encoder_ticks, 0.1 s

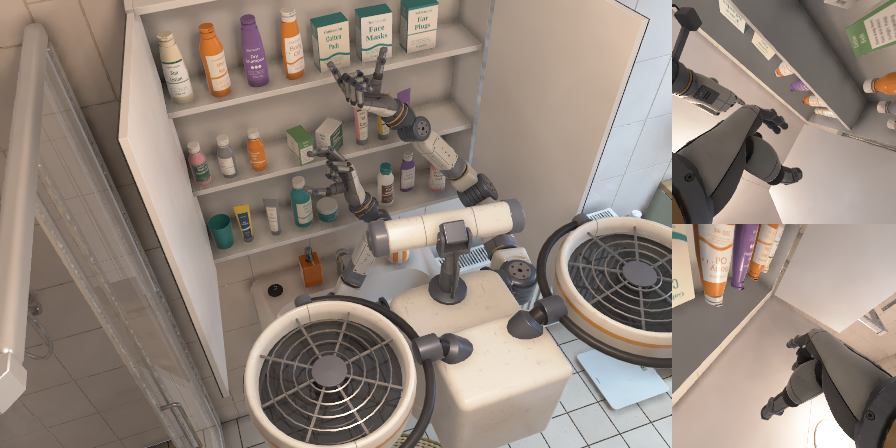R joints 93 11 -40 85 -42 3 -34, 439 50 1895, 16 7 98, 2 100 -7, 72, tips 15 -12 123, 15 106 124, 6 43 75, -10 40 66, -22 39 60. L joints 43 3 -37 118 -96 -66 -19, 415 181 1643, 10 92 37, -52 37 -77, 67, tips 15 -6 125, 24 -87 126, 6 -88 125, -10 -40 66, -21 -40 60. Torso joints 886. Camera -607 393 2531, 68 -17 -72, -30 -95 -6
3105,2171,1588,3012,1575,2086,1664,72,15,-12,123,15,106,124,6,43,75,-10,40,66,-22,39,60,2532,2080,1627,3392,961,1300,1834,67,15,-6,125,24,-87,126,6,-88,125,-10,-40,66,-21,-40,60,886

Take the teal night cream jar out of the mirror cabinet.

3062,2142,1626,3058,1600,1984,1687,71,15,-12,123,16,106,124,6,43,75,-10,40,66,-21,39,60,2587,2080,1560,3366,982,1140,1976,67,15,-6,125,24,-87,125,6,-88,125,-9,-40,66,-21,-40,60,886
